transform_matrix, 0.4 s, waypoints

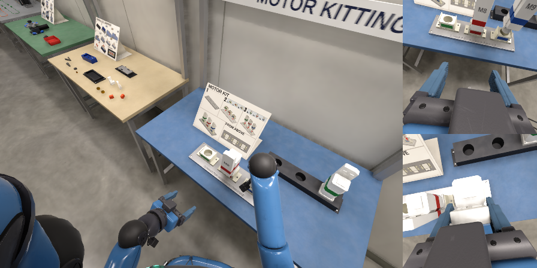R 488 -164 253, 42 -25 -87, -50 -86 0, 62. L 322 125 224, 68 -38 -62, -48 -88 0, 82. Base. Camera 106 14 903, 63 12 -77, 19 -98 0
right matrix: 0.758 -0.502 0.417 0.488 -0.437 -0.865 -0.247 -0.164 0.485 0.005 -0.875 0.253; gripper: 0.062
left matrix: 0.548 -0.481 0.685 0.322 -0.296 -0.877 -0.379 0.125 0.782 0.005 -0.623 0.224; gripper: 0.082
base: 0.000 0.000 0.000

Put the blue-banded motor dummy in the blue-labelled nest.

right matrix: 0.761 -0.494 0.419 0.485 -0.430 -0.869 -0.243 -0.160 0.485 0.005 -0.875 0.248; gripper: 0.038
left matrix: 0.548 -0.481 0.684 0.322 -0.296 -0.877 -0.379 0.125 0.782 0.005 -0.623 0.224
